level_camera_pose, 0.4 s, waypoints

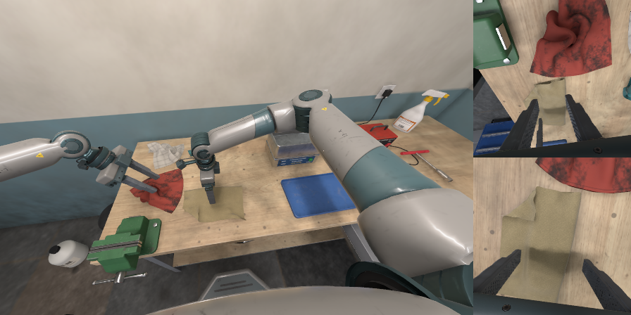R -108 609 361, 0 100 0, -14 0 99, 115. L -316 518 329, 50 86 7, -15 0 99, 50. Base. Head -8 48. Camera 1577, 0 75 67, 100 0 0
R473652340500600500486500599115 L421630332550586507485500599050 B500500500 E500500

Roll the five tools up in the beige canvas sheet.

R473657340500600499487501599097
